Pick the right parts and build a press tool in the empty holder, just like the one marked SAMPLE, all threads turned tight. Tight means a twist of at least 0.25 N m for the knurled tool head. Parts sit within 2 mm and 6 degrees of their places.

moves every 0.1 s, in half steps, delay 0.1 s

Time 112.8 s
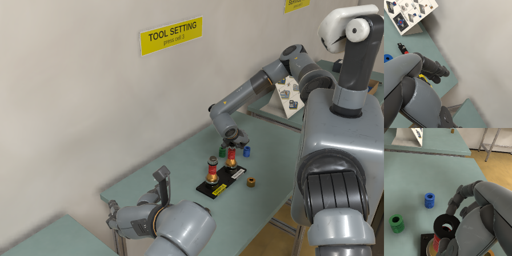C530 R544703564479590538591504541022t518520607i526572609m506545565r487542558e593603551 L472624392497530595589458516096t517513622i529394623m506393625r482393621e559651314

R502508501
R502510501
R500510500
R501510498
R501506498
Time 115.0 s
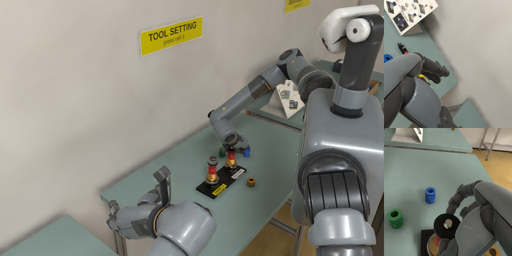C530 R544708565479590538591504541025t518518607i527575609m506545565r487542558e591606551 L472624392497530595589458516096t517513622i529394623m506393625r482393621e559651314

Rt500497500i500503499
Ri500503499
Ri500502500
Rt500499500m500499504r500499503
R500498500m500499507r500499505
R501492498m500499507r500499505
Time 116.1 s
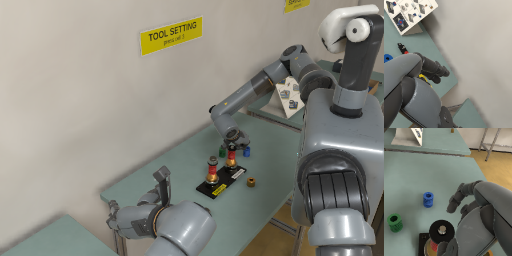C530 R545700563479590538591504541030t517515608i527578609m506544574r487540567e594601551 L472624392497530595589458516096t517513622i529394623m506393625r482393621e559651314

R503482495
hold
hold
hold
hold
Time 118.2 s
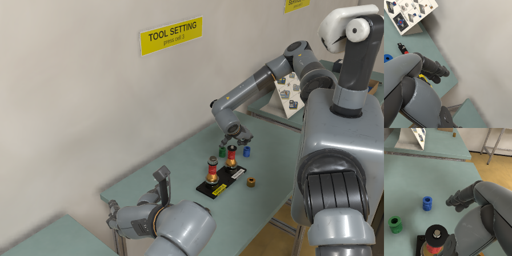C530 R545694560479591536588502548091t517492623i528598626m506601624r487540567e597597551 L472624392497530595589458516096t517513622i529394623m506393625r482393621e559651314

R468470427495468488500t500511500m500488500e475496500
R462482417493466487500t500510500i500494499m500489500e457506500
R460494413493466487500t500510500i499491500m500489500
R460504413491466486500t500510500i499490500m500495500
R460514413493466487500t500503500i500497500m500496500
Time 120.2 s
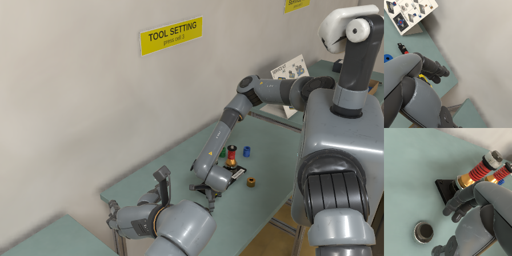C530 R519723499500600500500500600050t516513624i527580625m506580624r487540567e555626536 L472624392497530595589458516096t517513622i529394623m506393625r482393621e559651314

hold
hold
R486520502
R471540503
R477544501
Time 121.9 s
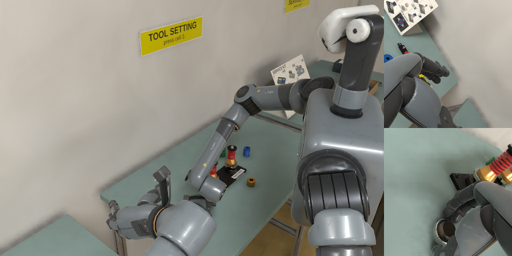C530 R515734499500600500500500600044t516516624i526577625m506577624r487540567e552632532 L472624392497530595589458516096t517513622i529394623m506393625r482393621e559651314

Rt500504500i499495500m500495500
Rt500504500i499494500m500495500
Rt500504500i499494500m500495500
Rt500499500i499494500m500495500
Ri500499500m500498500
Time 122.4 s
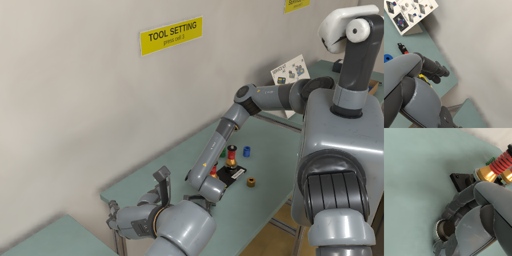C530 R515734499500600500500500600033t516520624i526570625m506569625r487540567e552632532 L472624392497530595589458516096t517513622i529394623m506393625r482393621e559651314

Rt501511498i500495499m500496499r500500498
Rt502524494i499491497m500493497r500500497
Rt503531491i499486496m500489496
Rm500488495r500500497
Ri499484496m500487495r500500497
Rr500500497
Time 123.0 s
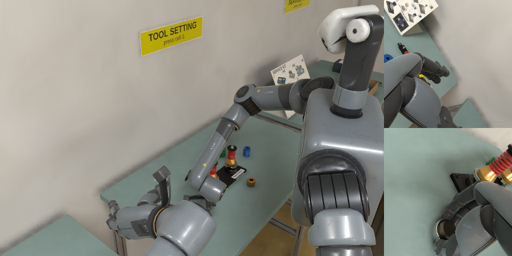C530 R515734499500600500500500600029t516523623i526569625m506568624r487540564e552632532 L472624392497530595589458516096t517513622i529394623m506393625r482393621e559651314

Rr500500497
hold
R500498500t503528491r500500497
R500488500500504500500
R501474503500508500500
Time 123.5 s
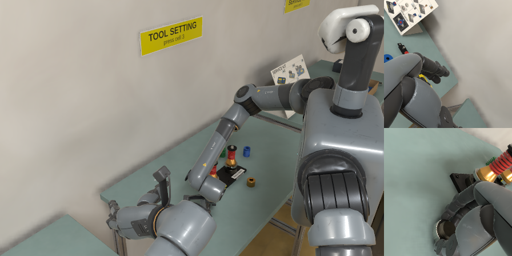C530 R515734499500600500500500600029t516523623i525569625m506568624r487540559e552632532 L472624392497530595589458516096t517513622i529394623m506393625r482393621e559651314

R502456505500512500500i499484495r500501498
R504440509500518500500
R510420519500524500500
R519408533500530500500r500502499
R527408548500532500500
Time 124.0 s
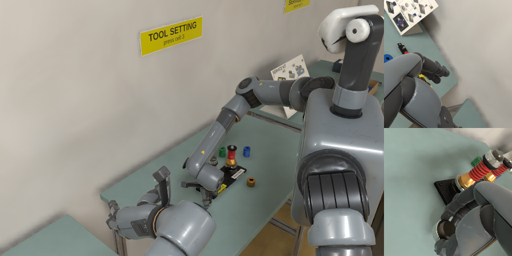C530 R516718503500600500517500599029t516523623i525568625m506568624r487541557e556622539 L472624392497530595589458516096t517513622i529394623m506393625r482393621e559651314

R533414558500532500500
R538426570500534500500
R543436577501534498500
R547446583501532498500
R549456587500532500500
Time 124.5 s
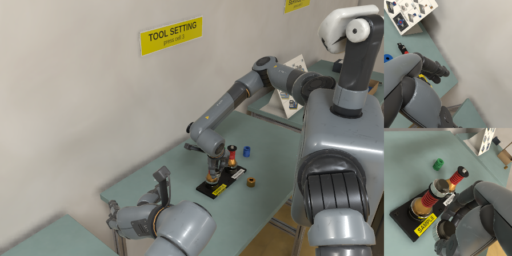C530 R526697521500600500546500589029t516523623i525568625m506568624r486543556e575607549 L472624392497530595589458516096t517513622i529394623m506393625r482393621e559651314

R552466590498532499500
R554474591501532498500
R553484593501532498500
R551494592501532498500
R547506583500530500500t505528491
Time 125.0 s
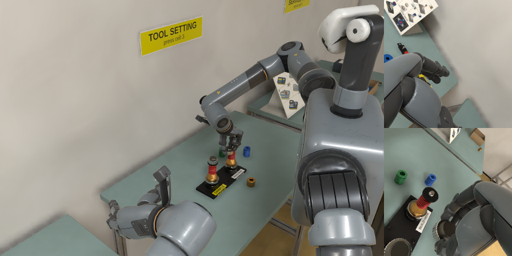C530 R540690546500600500571500570029t516523623i525568625m506568624r486543556e594597551 L472624392497530595589458516096t517513622i529394623m506393625r482393621e559651314

R542514571500526500500
R531518552501518498500
R519520533503512499500
R510516516502508501500
R504510509
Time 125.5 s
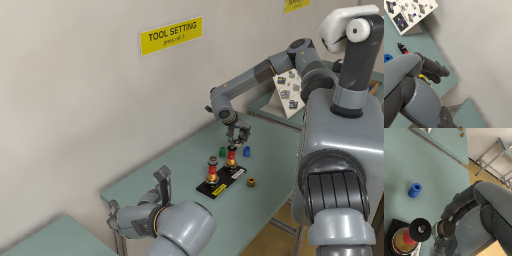C530 R549695561500600500583500556029t517523623i525569625m506568624r486543556e598597551 L472624392497530595589458516096t517513622i529394623m506393625r482393621e559651314

R501504503500502500500
hold
hold
hold
R485502512t502528491m500487495
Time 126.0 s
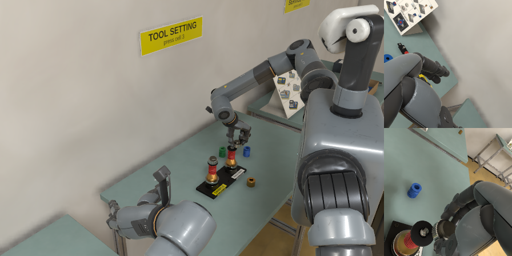C530 R549696561500600500584500555029t517523623i525569625m506568624r486543556e598597551 L472624392497530595589458516096t517513622i529394623m506393625r482393621e559651314

R471506525
R475508521
R489508508
R499508502
R503506499
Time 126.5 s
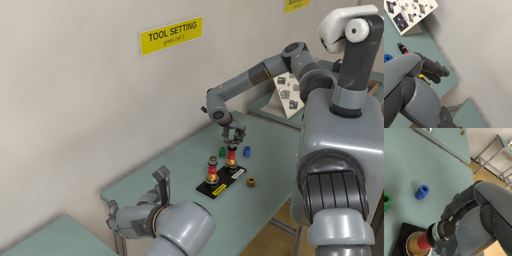C530 R544698565500600500584500555029t516523623i525569625m506568624r486543556e594600551 L472624392497530595589458516096t517513622i529394623m506393625r482393621e559651314

R503506499
R500506500
hold
hold
hold
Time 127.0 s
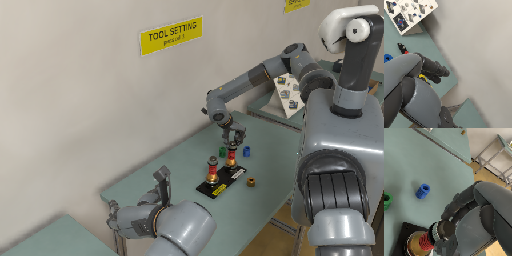C530 R544700565500600500584500555029t516523623i525569625m506568624r486543556e594601551 L472624392497530595589458516096t517513622i529394623m506393625r482393621e559651314

hold
R501500498500544500500e482506500
R501500498500588500500
R498500499500602500500
R500500500499604502500
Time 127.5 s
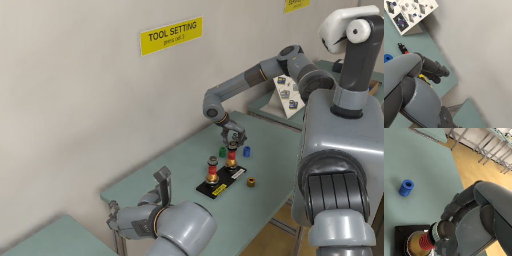C530 R544700565500600500600499506029t516523623i525568625m506568624r486543556e589604551 L472624392497530595589458516096t517513622i529394623m506393625r482393621e559651314

R501500498499604502500
R501500498500602500500
R501500498500602500500
R501500498501604503500t505528492
R501500498501604503500
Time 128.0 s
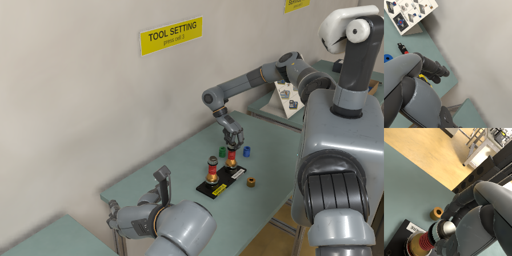C530 R544700565500600500560500420029t516523623i525568625m506568624r486543556e593609551 L472624392497530595589458516096t517513622i529394623m506393625r482393621e559651314

R501500498501602503500
R501500498499602502500
R500500500499604502500
R500500500502604501500
R499500497502602501500
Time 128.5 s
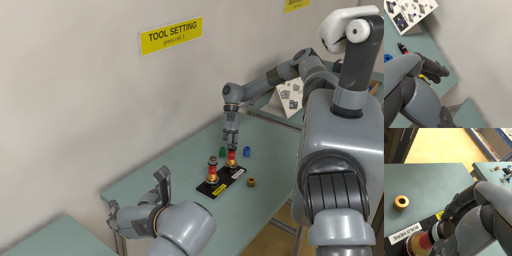C530 R544700565501600500467500406029t517522623i525568625m506568624r486543556e607603550 L472624392497530595589458516096t517513622i529394623m506393625r482393621e559651314

R499500497501604503500
R499500497501602503500
R498500499501594503500
R498500499501584503500
R499500497502564501500
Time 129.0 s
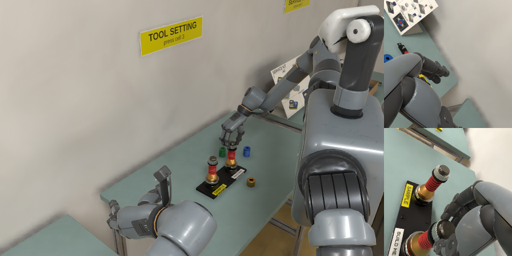C530 R544700565499600499405499469029t517522623i525568625m506568624r486543556e616587546 L472624392497530595589458516096t517513622i529394623m506393625r482393621e559651314

R502500496501532498500
hold
hold
hold
Rt501517497i499491498m500493498
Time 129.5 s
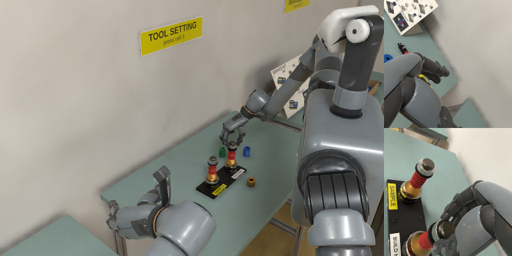C530 R544700565500600499402500483029t517522624i525568625m506568624r486543556e617585544 L472624392497530595589458516096t517513622i529394623m506393625r482393621e559651314

R498500499502498501500t500502500i500499500m500499500
R498500499500492500500t500499500i500501500m500501500
R500500500500482500500t500499500i500502500m500502500
R499500502500454500500t500499500i500502500m500502500
R500500500500426500500t500498500i500503500m500503500
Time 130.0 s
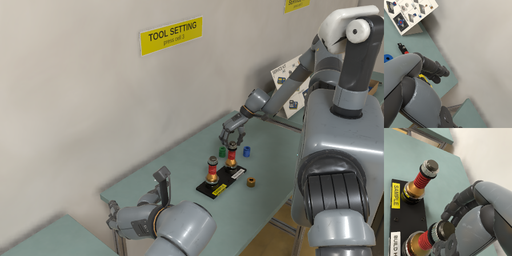C530 R544700565499600500406499465035t517519624i526570625m506570624r486543556e616588546 L472624392497530595589458516096t517513622i529394623m506393625r482393621e559651314

R503502499498408499500t500495499i501507500m500507500r500499503
R502502501499396497500r500499505
R504500502499392497500t500498500r500499505
R502500501499392497500t500501500r500499505
R500500500499390497500r500499505
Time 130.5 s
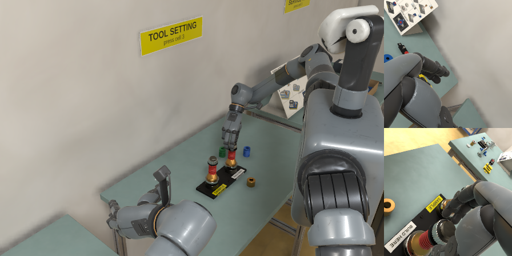C530 R544700565499600500473500404045t517515624i526577625m506577624r487542562e607605550 L472624392497530595589458516096t517513622i529394623m506393625r482393621e559651314

R500498500499390497500r500499504
R500498500499392497500r500499503e437522503
R500498500501390498500
R497498501500390500500
R498498499499390497500
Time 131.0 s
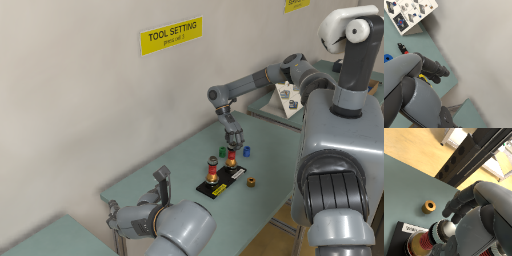C530 R545700565499600500569501427044t517516623i526577625m506577624r487540566e593610551 L472624392497530595589458516096t517513622i529394623m506393625r482393621e559651314

R500498500501390498500
R500500500500390500500
R499498502500390500500
R497498501501390498500
R498498499501390498500
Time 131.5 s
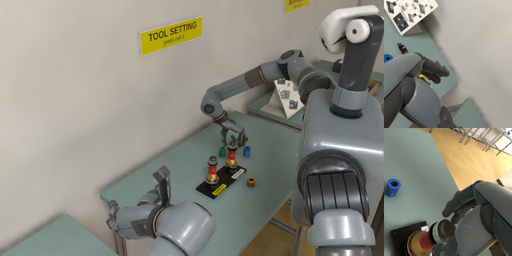C530 R544700566499600500598501522044t517516623i526577625m506577624r487540566e592605551 L472624392497530595589458516096t517513622i529394623m506393625r482393621e559651314

R498500499501390498500
R498498499500392500500
R500498500498392499500
R502500501500392500500
R501500498500392500500
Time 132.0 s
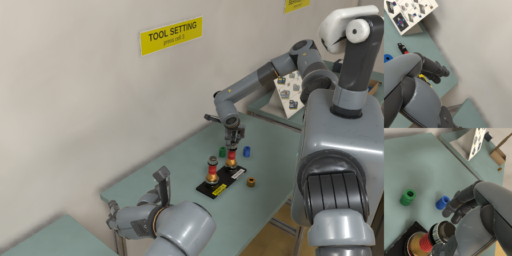C530 R544700566500600500531500595044t517516623i526577625m506577624r487540566e604595550 L472624392497530595589458516096t517513622i529394623m506393625r482393621e559651314

R501500498500392500500
R501500498500392500500
R501500498498392499500
R503500499497392501500
R502498501499420502500
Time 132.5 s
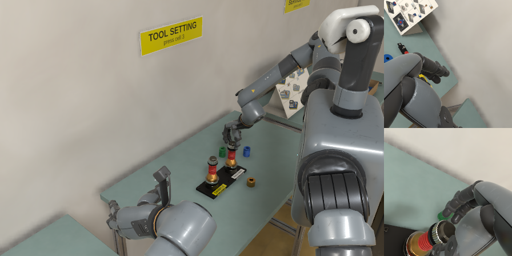C530 R544700565501600500435501576044t517516623i526577625m506577624r487540566e616584544 L472624392497530595589458516096t517513622i529394623m506393625r482393621e559651314

R501498503499464502500
hold
hold
Ri500499500
Rt500506500i499493500m500494500
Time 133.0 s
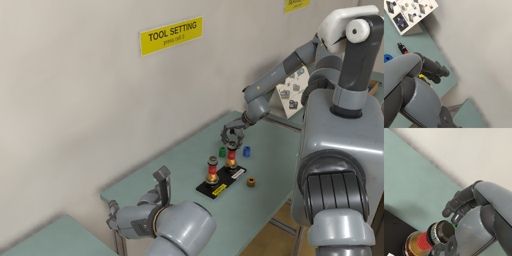C530 R544700565500600500424500565044t517516623i526577625m506577624r487540566e617583544 L472624392497530595589458516096t517513622i529394623m506393625r482393621e559651314

R501500498500502500500t500512500i499488500m500488500
Ri499492500
R500500500500502500500t500497500m500495500
R500502500500504500500t501506499i500496499m500499499
R499502497500504500500t502518496i499490497m500494497r500500498
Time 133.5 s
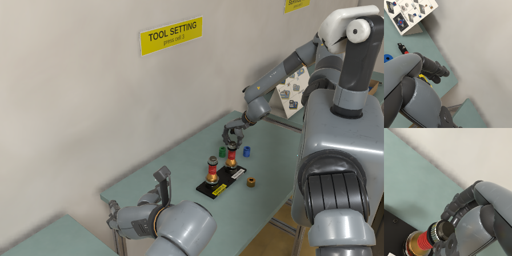C530 R544700565500600500425500566033t517519624i526569625m506568625r487540566e617583544 L472624392497530595589458516096t517513622i529394623m506393625r482393621e559651314

R501500498500506500500t503529492i499486496m500490496r500500497
R500500500500514500500t503530491i499485496m500488495
R500500500500550500500t504530491i499483495m500487495r500500497
R500500500500586500500r500500497
R498500499502604501500
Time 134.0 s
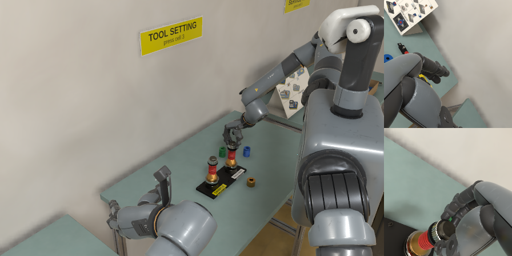C530 R544700565500600500454500589030t516522623i525569625m506568624r487540562e615585545 L472624392497530595589458516096t517513622i529394623m506393625r482393621e559651314

R498500499500608500500t505528492i499484496r500500497
R500500500500608500500t505527492m500488496e441544523
R500500500501608498500t505526493i499485496r500501497
R498500499501606498500t504525493m500489496
R499500497500606500500t504524493i499486496m500490496r500501498
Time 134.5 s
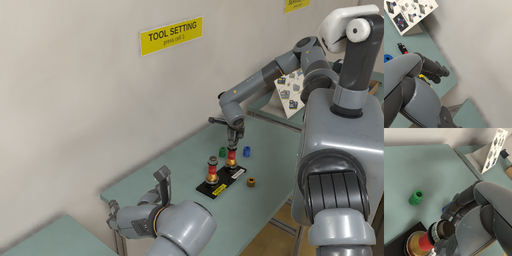C530 R544700565500600500550500587030t516522624i525569625m506568624r487541558e600597551 L472624392497530595589458516096t517513622i529394623m506393625r482393621e559651314

R501500498500608500500t504523494m500490497r500501499
R501500498500608500500i499487496r500501499
R499500497500608500500t504522494m500491497r500501499
R499500497498606499500
R501500498498606499500
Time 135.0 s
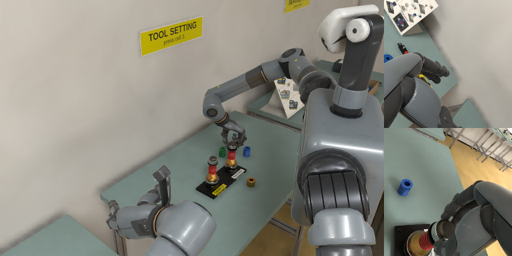C530 R544700565500600500600500503030t517522623i526569625m506568625r486542556e591607551 L472624392497530595589458516096t517513622i529394623m506393625r482393621e559651314

R501500498500606500500t503524493i499485496m500490496e494514499
R501500498502604501500t503525493m500489496
R501500498502604501500
R503500499499606502500
R503500499499606502500
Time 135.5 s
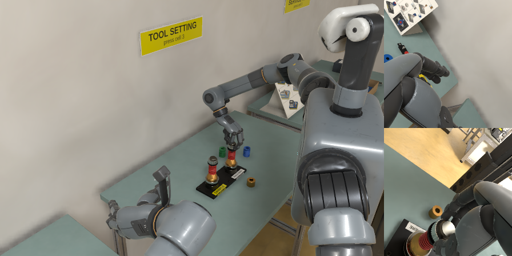C530 R544700565500600500556500417030t517522623i526569625m506567624r486542556e594610551 L472624392497530595589458516096t517513622i529394623m506393625r482393621e560651314

R501500498500606500500
R501500498500604500500
R501500498501604503500
R501500498501606503500
R501500498502606501500
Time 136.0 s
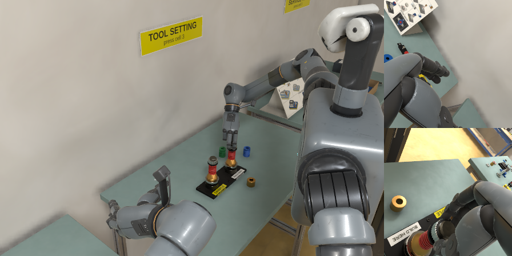C530 R544700565500600500460500408030t517522623i526569625m506567624r486542556e609603550 L472624392497530595589458516096t517513622i529394623m506393625r482393621e560651314

R499500497502604501500
R499500497501602503500
R499498497501596503500
R502500496500564500500
R502500496501524498500
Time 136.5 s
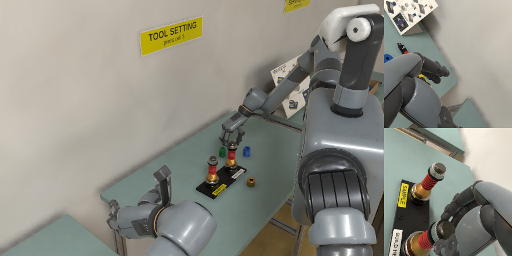C530 R544700565500600499404500471030t517522623i526569625m506568624r486542556e616587546 L472624392497530595589458516096t517513622i529394623m506393625r482393621e560651314

hold
R499500497502498501500
hold
hold
hold
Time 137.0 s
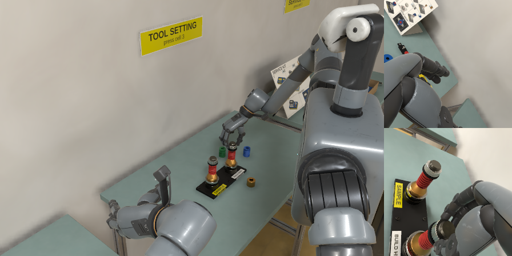C530 R544700565500600500404500472030t517522623i526569625m506567624r486542556e617586545 L472624392497530595589458516096t517513622i529394623m506393625r482393621e560651314

hold
Rt502515497i499491498m500494498
R501500498500498500500t500503500i500498500m500499500
R501500498500492500500t500499500i500501500m500501500
R500500500500482500500t500499500i500502500m500502500
R498500499499448502500t500499500i500502500m500502500
